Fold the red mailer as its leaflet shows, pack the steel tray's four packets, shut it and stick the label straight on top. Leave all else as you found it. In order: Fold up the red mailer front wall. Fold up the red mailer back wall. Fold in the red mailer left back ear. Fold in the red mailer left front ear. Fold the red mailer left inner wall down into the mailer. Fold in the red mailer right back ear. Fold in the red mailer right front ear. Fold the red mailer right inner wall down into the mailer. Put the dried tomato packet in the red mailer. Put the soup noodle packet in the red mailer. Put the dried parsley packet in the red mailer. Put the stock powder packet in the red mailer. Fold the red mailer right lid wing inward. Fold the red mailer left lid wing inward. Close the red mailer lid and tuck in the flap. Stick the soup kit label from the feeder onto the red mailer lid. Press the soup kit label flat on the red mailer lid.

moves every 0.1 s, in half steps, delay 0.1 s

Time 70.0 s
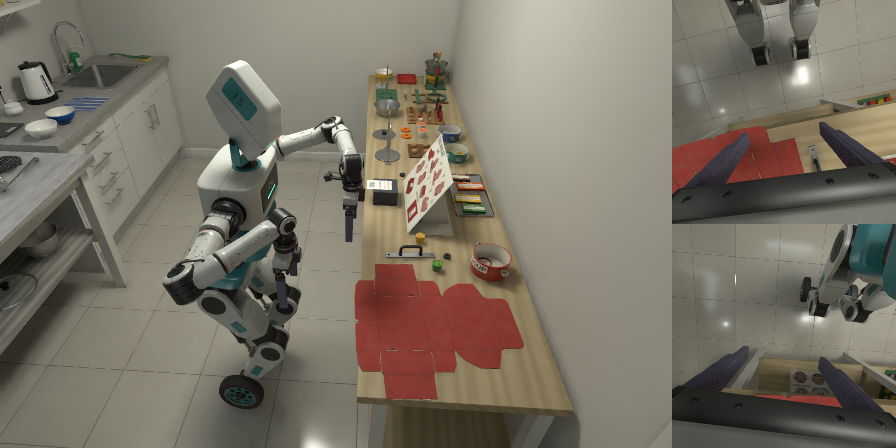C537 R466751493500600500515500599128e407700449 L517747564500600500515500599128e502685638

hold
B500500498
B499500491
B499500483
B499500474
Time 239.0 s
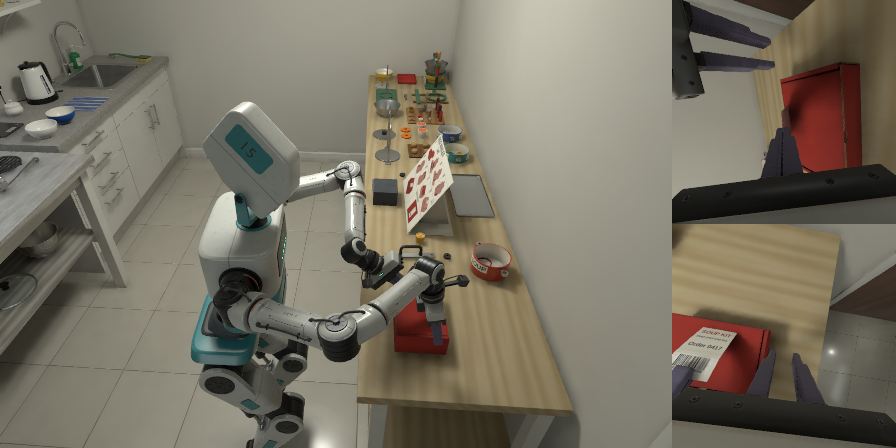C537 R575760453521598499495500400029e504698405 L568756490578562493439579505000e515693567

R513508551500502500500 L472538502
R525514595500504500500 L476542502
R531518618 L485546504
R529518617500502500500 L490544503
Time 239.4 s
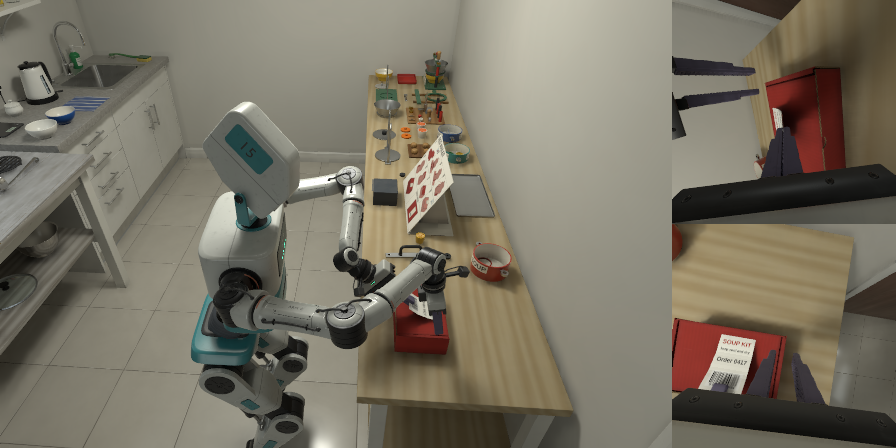C537 R579762467520598499493500400029e509699414 L563765491579562493439579505000e516698566

R524522604501504498500 L494526501
R520530586 L498508499
R509546553
R499556522 L500500500500500500514
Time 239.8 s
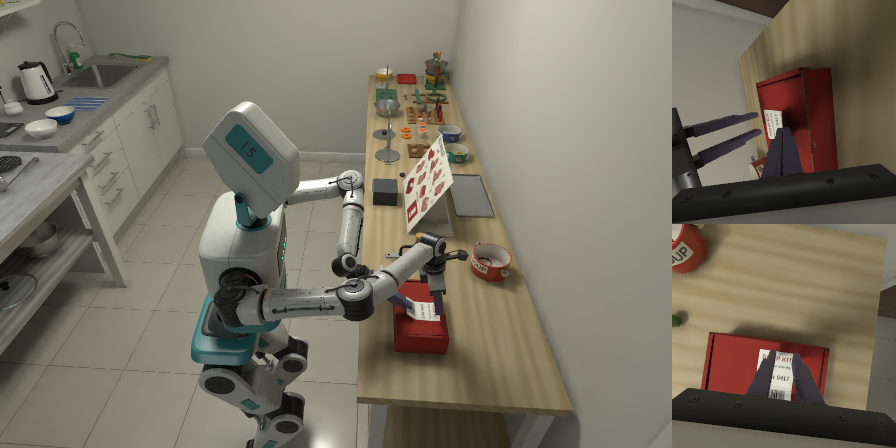C537 R584770488520598498492500400029e515704439 L562769491579561493439579505000e516701565

R498538503
R498514499
hold
hold
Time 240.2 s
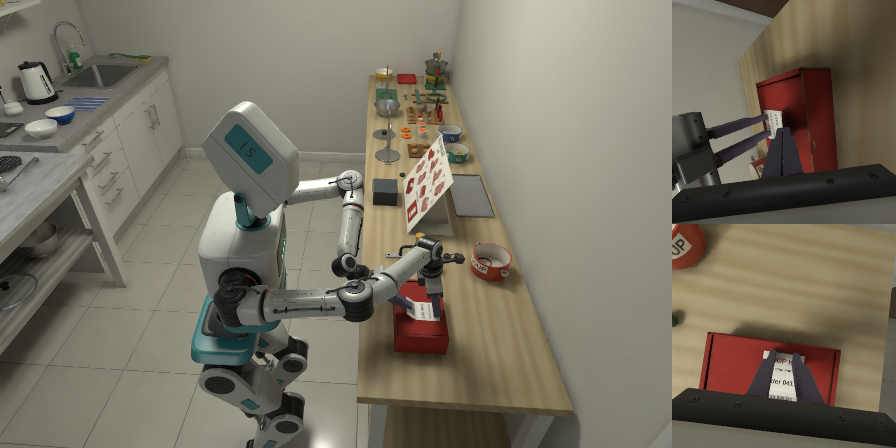C537 R584773489521598498491500400029e515705438 L562769491579561493439579505014e516701565

hold
L494500501
L468500504
R498512499 L440496511
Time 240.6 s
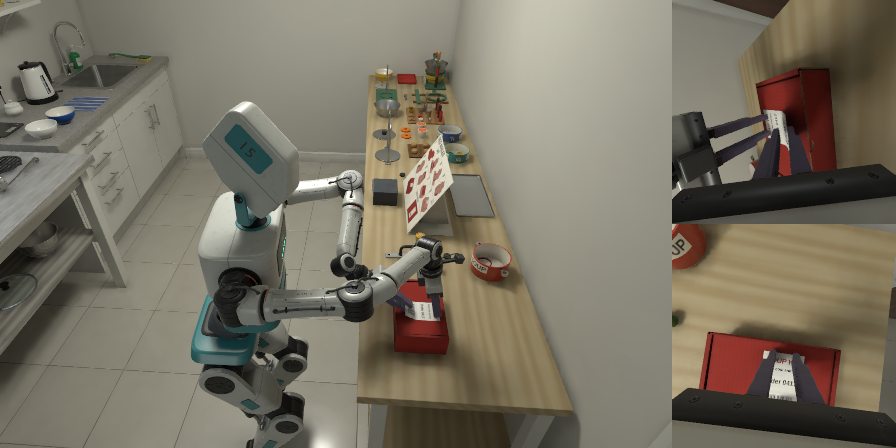C537 R584773489521598498491500400029e515705438 L560769491579561493439579505014e516701565

R493496500 L435484539e495478524
R486482499 L447470570
R464480502 L469460594
R445492505 L494454604502498501540
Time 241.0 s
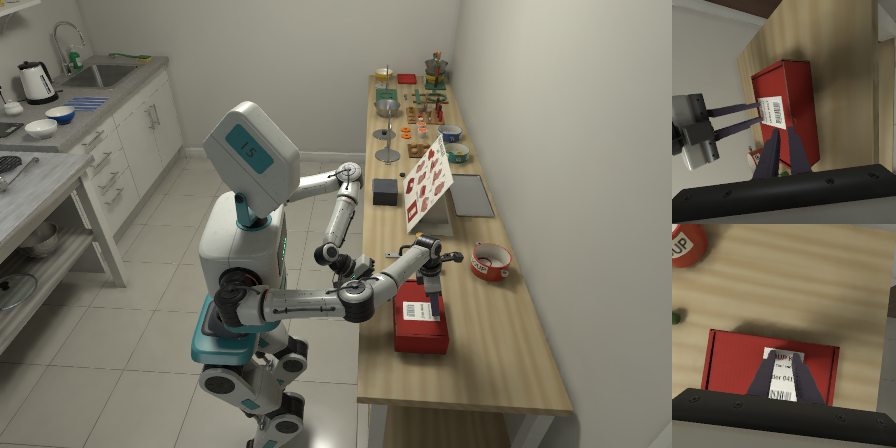C537 R580770489521598498492500400029e515703435 L547763505579561492439579505014e514695577

R456516503 L517454606502498501540
R480530500 L532458607500500500540e440474624
R496524499 L543460605500500500540
R497510500 L548460601500498500540
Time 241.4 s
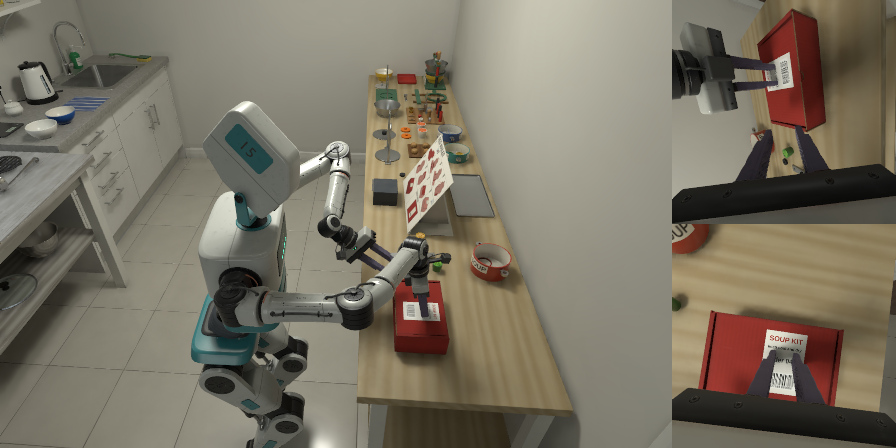C537 R574773490522598499492500400029e514703431 L552755525579561493439579505051e506691598

R493494500 L552462599502498501536
R484480501 L549466592
R463478503 L530478558
R442494505 L509490521
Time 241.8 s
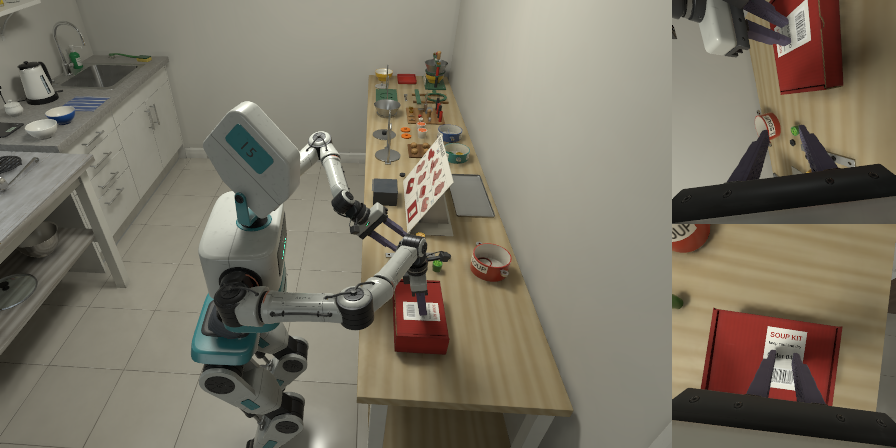C537 R569770490521598499492500400029e513701429 L563747546578562493438579505077e488692621

R454518502 Le497494500
R478532499e499504492
R493524500
R497504500
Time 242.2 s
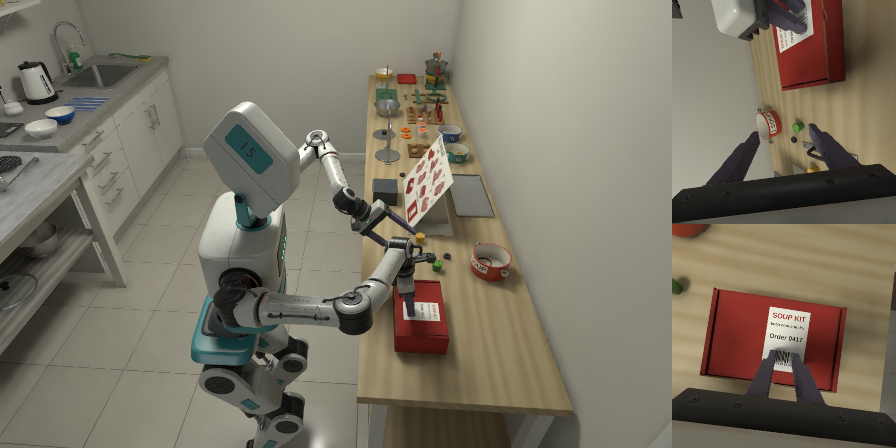C537 R563773490522598498492500400029e513701426 L563746546578562493439579505090e488691621

R496474495
R494440488499500502540
R488426469500500500540
R481436452500500500540
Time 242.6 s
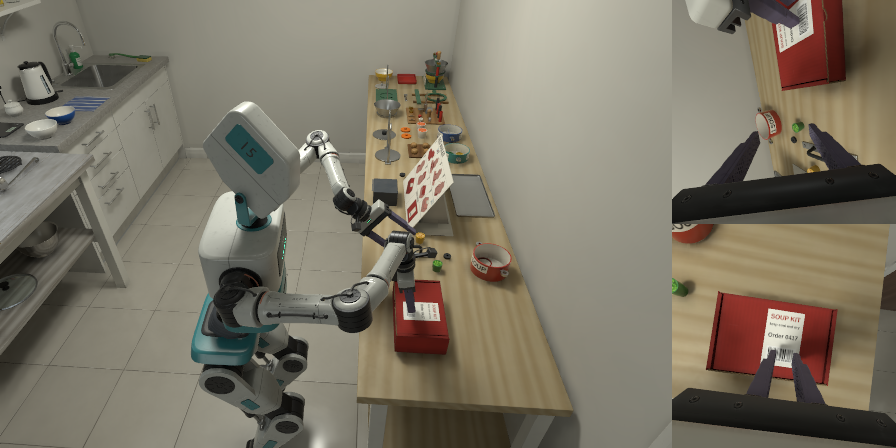C537 R562763487521598498492500400037e511696422 L563746546578562494438579505090e488691621

R478446435500500500540
R474452427499500502531
R472454423
R471458430
